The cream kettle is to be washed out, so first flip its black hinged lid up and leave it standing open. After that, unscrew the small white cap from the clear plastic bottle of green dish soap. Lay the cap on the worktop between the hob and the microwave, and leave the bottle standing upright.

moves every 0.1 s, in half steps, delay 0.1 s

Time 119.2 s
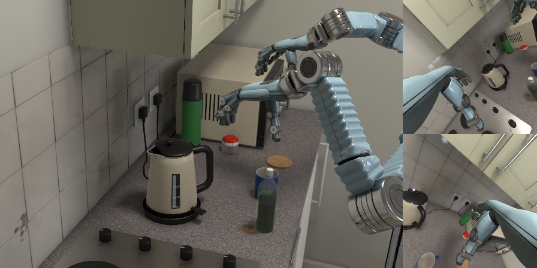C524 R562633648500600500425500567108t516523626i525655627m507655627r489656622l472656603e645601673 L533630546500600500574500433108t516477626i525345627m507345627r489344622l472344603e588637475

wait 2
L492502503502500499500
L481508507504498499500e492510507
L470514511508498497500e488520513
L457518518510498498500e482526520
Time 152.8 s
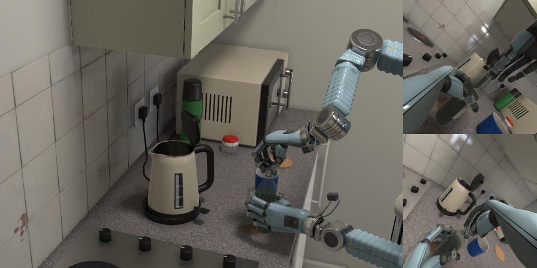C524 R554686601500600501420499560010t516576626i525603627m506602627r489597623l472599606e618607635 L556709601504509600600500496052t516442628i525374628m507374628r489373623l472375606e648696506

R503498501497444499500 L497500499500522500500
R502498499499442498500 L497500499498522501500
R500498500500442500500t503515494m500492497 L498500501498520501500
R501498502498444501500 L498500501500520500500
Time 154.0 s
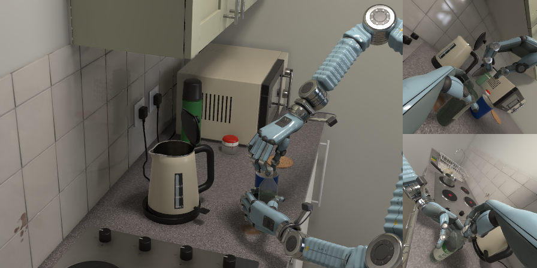C524 R554685601500600501421500438010t516576626i526603628m507602627r489597623l472599606e633594657 L557709600550509586587500450052t516443628i525374628m507374628r489373623l472375606e605677486

R502498499500444500500 L498500501500520500500
R502500499499454498500 L498500501498518501500
R502498499499464498500 L498500501498514501500
R504496499499480498500
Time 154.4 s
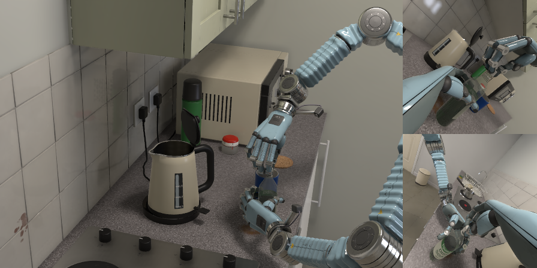C524 R554685601500600501451500413010t516576626i526603628m507602627r489597623l472599606e627593648 L556709600561509579579500439052t516443628i525374628m507374628r489373623l472375606e595671487

R504492499 L500500500500502500500
R502492499500500500500
hold
hold
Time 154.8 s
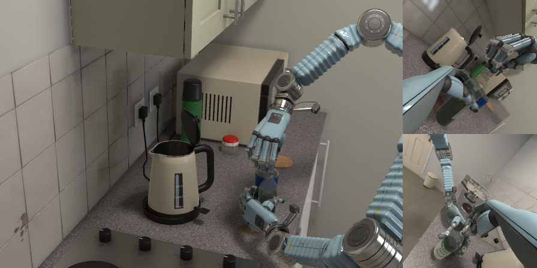C524 R555684601500600500456500410010t516576626i526603628m507602627r489597623l472599606e626594646 L556709600563509577578500437052t516443628i525374628m507374628r489373623l472375606e593670488

hold
R502488499
R502476499t503514494i498487496m499492497 Lt499494500i500506500m500503500r500502500
R502464499 Lt500498500i500502500m500501500r500501500
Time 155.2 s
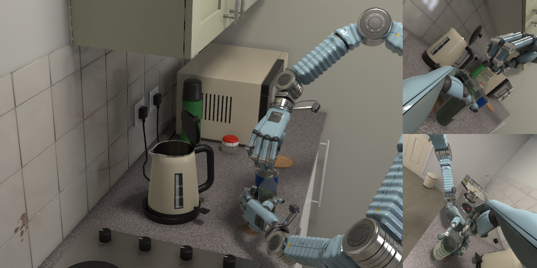C524 R555682601500600500456500410010t516577626i526603628m507602627r489597623l472599606e626593646 L556709600563509577578500437052t516443628i525374628m507374628r489373623l472375606e593670488

R501460502 Lt500501500i500499500m500499500r500499500l500499500
R499474509500508500500 Lt500503500i500497500m500497500r500497500l500496500
R497492516500514500500 Lt500505500i500495500m500495500r500495500l500494500
R497500522500520500500 L501500502t500513499i500490499m500490499r500491499l500488500
